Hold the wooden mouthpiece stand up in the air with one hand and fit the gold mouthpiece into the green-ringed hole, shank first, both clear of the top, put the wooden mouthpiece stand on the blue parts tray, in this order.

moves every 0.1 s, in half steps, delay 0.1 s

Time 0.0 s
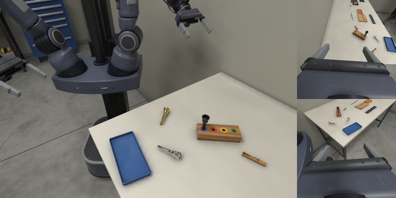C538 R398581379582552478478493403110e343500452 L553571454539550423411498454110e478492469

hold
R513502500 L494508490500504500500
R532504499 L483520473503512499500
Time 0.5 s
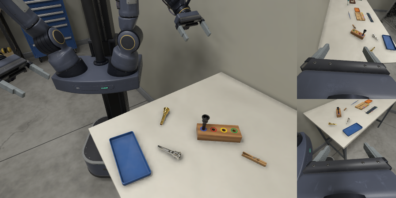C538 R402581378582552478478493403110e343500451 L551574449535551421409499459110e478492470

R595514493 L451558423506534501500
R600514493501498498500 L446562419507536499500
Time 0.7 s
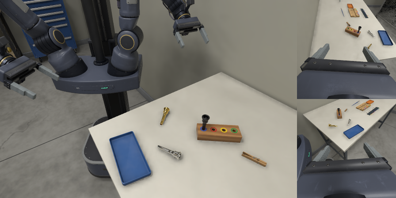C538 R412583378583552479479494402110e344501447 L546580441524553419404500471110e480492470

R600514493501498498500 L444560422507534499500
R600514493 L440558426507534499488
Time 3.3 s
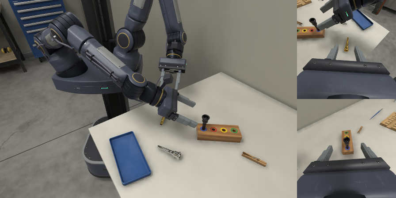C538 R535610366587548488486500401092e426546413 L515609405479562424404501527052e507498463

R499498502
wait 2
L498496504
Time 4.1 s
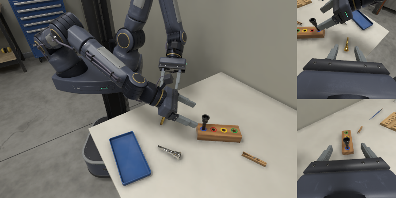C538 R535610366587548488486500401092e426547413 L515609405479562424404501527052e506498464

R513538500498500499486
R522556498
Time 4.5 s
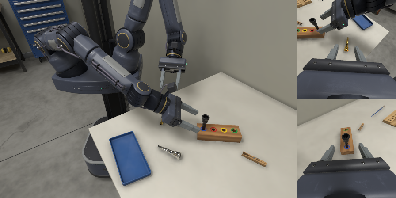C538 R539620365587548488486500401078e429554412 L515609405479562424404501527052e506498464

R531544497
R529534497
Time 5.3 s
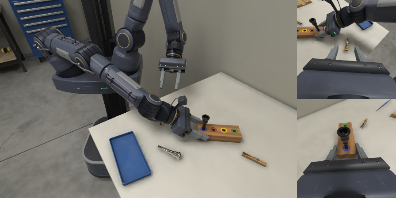C538 R547630364587547488486500401056e437576417 L515609405479562424404501527052e506498464

hold
hold
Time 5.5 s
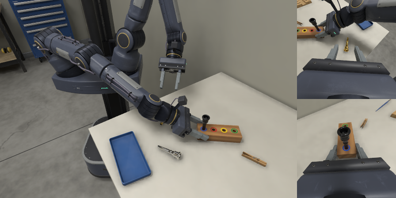C538 R547630364587547488486500401056e437576417 L515609405479562424404501527052e506498464

R499478502
R497452501 L497500501
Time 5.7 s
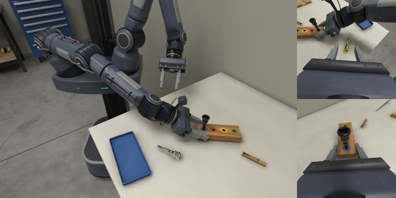C538 R547630364587547488486500401056e437575417 L515609405479562424404501527052e506498464

R488426498498504499500 L494510490500504500500
R473424495499510502500 L487520477500506500500
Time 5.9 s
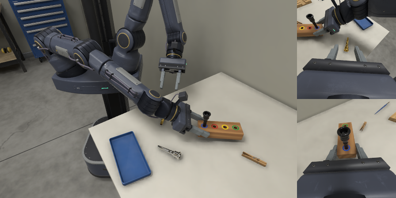C538 R547624364587547488486500401056e437572417 L515609404479562424404501527052e507498463

R449434481499522502500 L484528466502508501500
R423448474499532502500 L484532462502510501500
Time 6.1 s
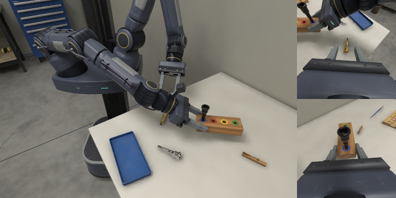C538 R543616363586548483481500402056e435561416 L514612401477562425404500530052e510500461

R409458471499536502500 L486528467501508498500
R408464473499536502500 L489520478501504498500
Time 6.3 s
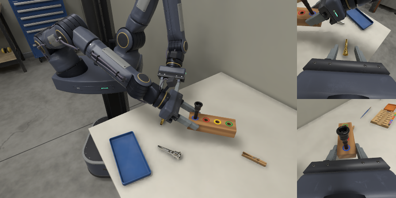C538 R534611360583549471468499405056e429548415 L512616397474563427406500533052e515503457

R407466474501536503500 L494510490500502500500
R407462474501536503500 L497504496
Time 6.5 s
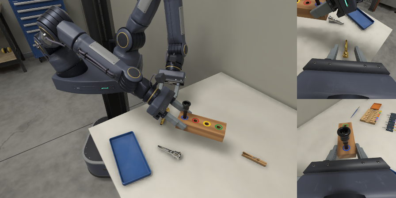C538 R524608357577549460455499411056e419541410 L511618394473563427406500534052e517505454

R410460474499536502500e426476473
R416464475497534501500
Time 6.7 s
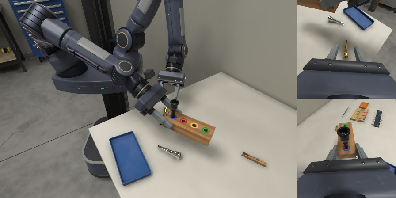C538 R514604354570551450443498418056e409538406 L511619394473563427406500535052e518505453

R435474481497526501500
R458482486499518502500
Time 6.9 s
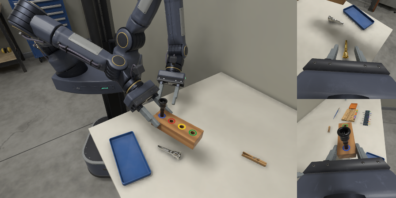C538 R505600351563551442434497425056e402535404 L511619394473563427406500535052e518506453

R475490491500510500500
R490494497
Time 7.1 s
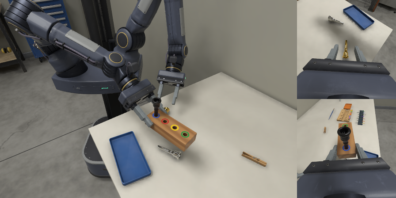C538 R501599350560551438429497429056e400532405 L511619394473563427406500535052e518505453

R496496500498502499500
hold
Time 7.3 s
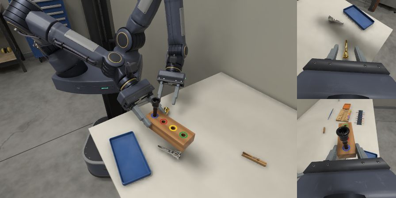C538 R501599350559551438429497429056e400532405 L511619394473563427406500535052e518506453

hold
hold
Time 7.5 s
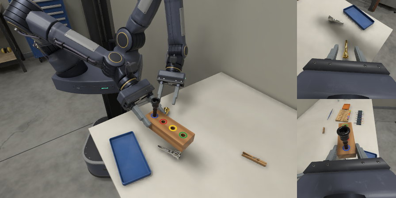C538 R501599350559551437429496430056e400532405 L511619394473563427406500535052e518505453

hold
hold
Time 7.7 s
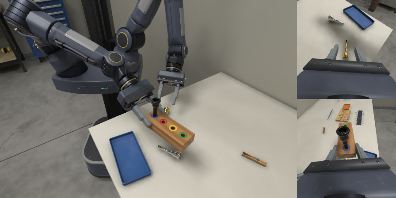C538 R501599350559551437429496430056e400532405 L511619394473563427406500535052e518505453

R496494503
hold
hold
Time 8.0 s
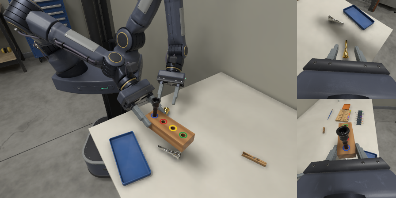C538 R501599350559551437429496430056e399532405 L511619394473563427406500535052e518505453

hold
L493516492500500500494
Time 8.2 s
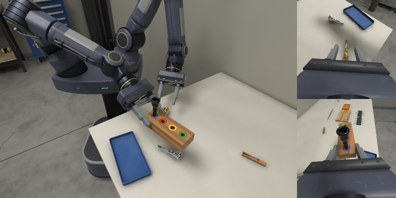C538 R501598350559551437429496430056e399532405 L511619394473563427406500535052e518505453

L490534481500500500492
L488546475e546544461
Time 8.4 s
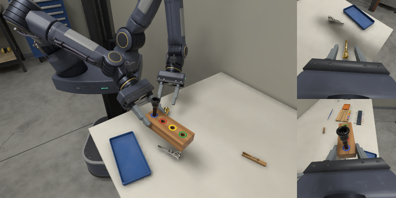C538 R501598350559551437429496430056e399532405 L510621393473563427406500535052e521509449

L489548478
L492540486
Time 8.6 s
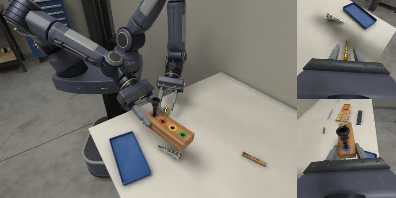C538 R501599350559551437429496430056e400532405 L510625390473563427406499535044e524511447

L493528492501500498460
L497512496501500498460
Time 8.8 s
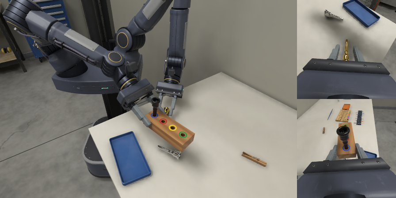C538 R501599350559551437429496430056e400532405 L509630388473563427406499535044e528516443

L498504499500500500470
hold
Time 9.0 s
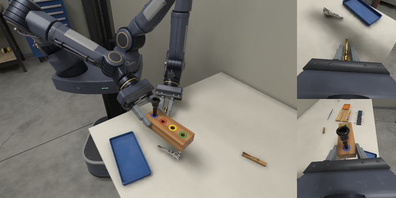C538 R501599350559551437429496430056e399531405 L509632388473563427406500535015e529517442

hold
hold
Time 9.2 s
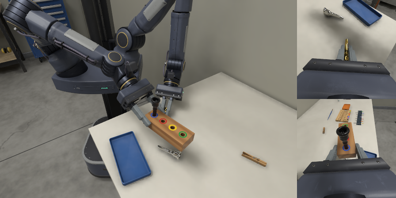C538 R501599350559551437429496430056e399532405 L509632388473563427406500535012e529517442

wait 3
L496478503
L497456501501502498500
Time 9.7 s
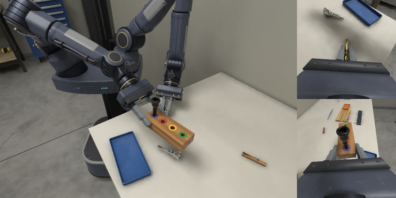C538 R501599350559551437429496430056e399532405 L509632388473563427406500535012e529517442

L502434492503504495500
L506426481509508491500
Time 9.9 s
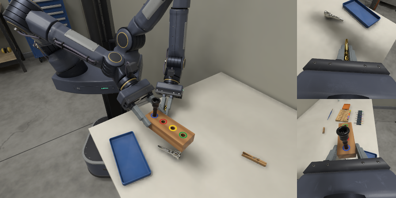C538 R501599350559551437429496430056e399532405 L509628387473563428406500535012e526513445

L511434467516514484500
L516444458520516477500
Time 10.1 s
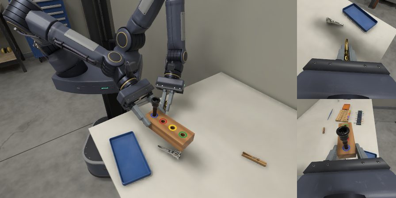C538 R501598350559551437429496430056e399532405 L510618384473568432408503539012e515504452

L519450456520516477500
L521448457521516477500e464482499
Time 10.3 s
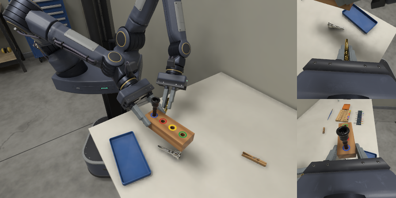C538 R501599350559551437429496430056e400532405 L511614381474574437411506544012e513502454

L520450459521516477500e470488488
L518450458522516476500
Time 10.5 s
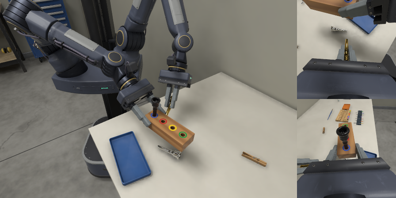C538 R501599350559551437429496430056e400531405 L514608376477580445414510551011e509500454

L518452458522516476500
L516454458522518476500
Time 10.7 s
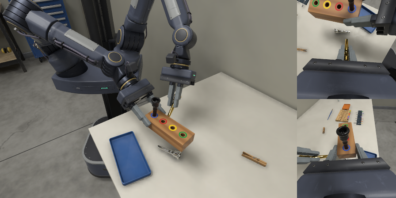C538 R501599350559551437429496430056e400532405 L516603370482586453419513557012e506499452

L515456460522518476500
L512458461521516475500
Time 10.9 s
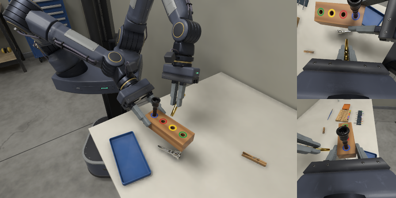C538 R501599350559551437429496430056e400531405 L518598366487592462424515564012e505499449

L509458459521516475500
L506462460522518476500
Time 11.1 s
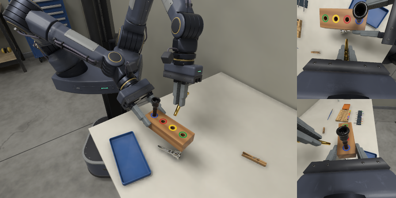C538 R501599350559551437429496430056e400531405 L520593361493595470430517570012e503500445

L503464461522518476500
L502466462521518477500
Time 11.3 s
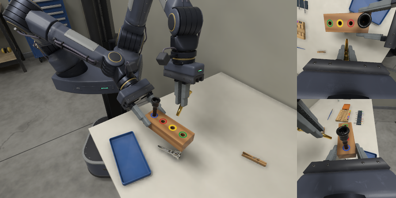C538 R501599350559551437429496430056e400531405 L520589356500598479437517575012e501501439

L499470463520518477500
L497472464521516475500
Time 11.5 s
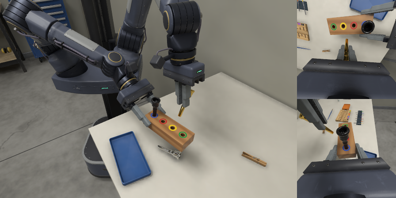C538 R501599350559551437429496430056e400531405 L521586352508599487443515581012e499503433

L495472463522518476500
L494474465521518477500
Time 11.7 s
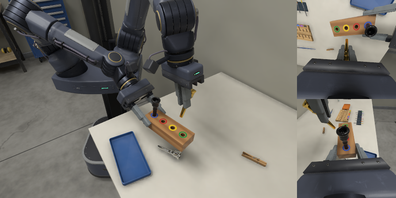C538 R501599350559551437429496430056e400531405 L521582347518598495452513587012e494507423

L492476464522518476500
L492476464521518475500
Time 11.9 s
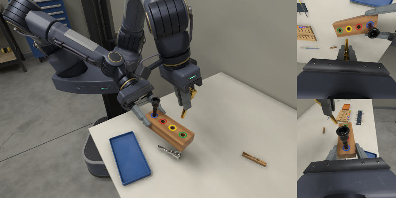C538 R501599350559551437429496430056e400531405 L520580343524597500457510590012e492509420

L491474463521518475500
L492478464520516477500
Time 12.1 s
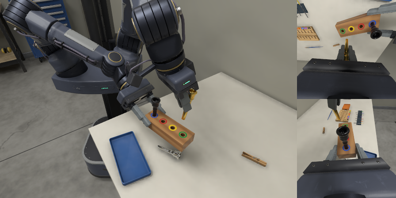C538 R501599350559551437429496430056e400531405 L520578339534594506464506593012e488513413

L492502473517514482500
L492528485511508488500
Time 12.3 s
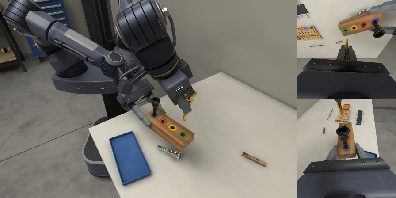C538 R501599350559551437429496430056e400531405 L519575335542590511471502596012e484518407

L495536493507504492500
L496534500
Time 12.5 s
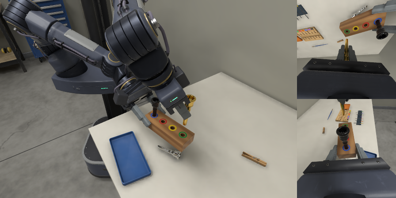C538 R501599350559551437429496430056e400531405 L518578333547587514474499597012e482522403

L498522504
L498508504
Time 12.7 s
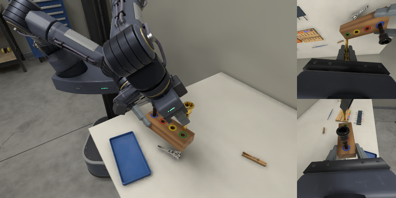C538 R501599350559551437429496430056e400531405 L518583332548586515475498597012e482523402

hold
hold
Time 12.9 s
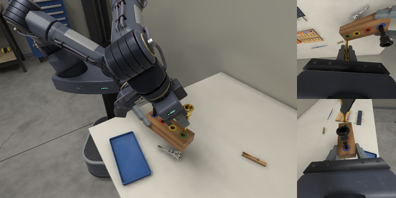C538 R501599350559551437429496430056e400531405 L518584332548586515475498597012e482523402

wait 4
L496496503
hold
hold
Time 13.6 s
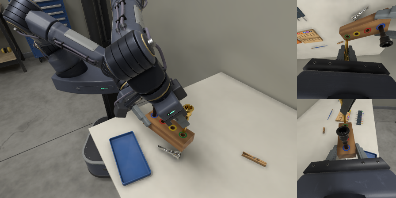C538 R501599350559551437429496430056e400531405 L518584332548586514475498597012e482523402

hold
L497506505
L496512507
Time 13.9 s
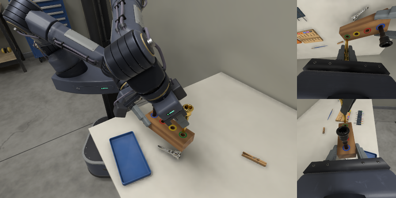C538 R501599350559551437429496430056e400531405 L518584332548586514475498597012e482523402

L497512505
L496508503
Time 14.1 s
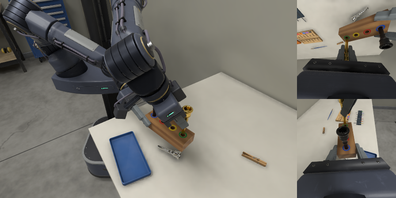C538 R501599350559551437429496430056e400531405 L518586333548586514475498597012e481523402

L497510501
L496512503
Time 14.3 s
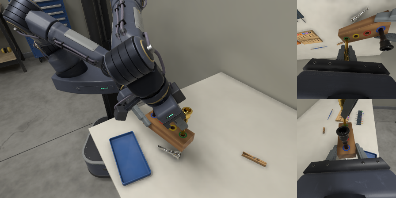C538 R501599350559551437429496430056e400531405 L518587333548586515475498597012e481523402

L498508504
hold
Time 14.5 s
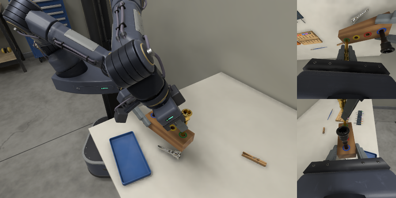C538 R501599350559551437429496430056e400531405 L518589333548586515474498597012e481523402

hold
L496508503
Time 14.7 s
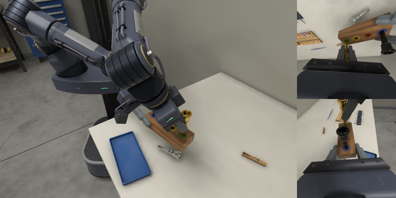C538 R501599350559551437429496430056e400531405 L518589333548586514475498597012e481523402

L496520503
L496520503
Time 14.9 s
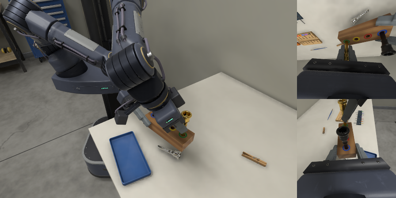C538 R501599350559551437429496430056e400531405 L517591333548586515474498597012e481524401

L496512503
L498506504
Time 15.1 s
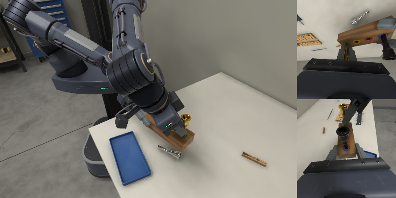C538 R501599350559551437429496430056e400531405 L517593333548586514475498597012e481524401

L498502504500500500526
L496500503
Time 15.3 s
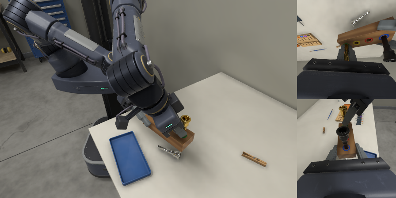C538 R501599350559551438429496430056e400531405 L517594333548586514475498597012e481524401

L496500503
hold
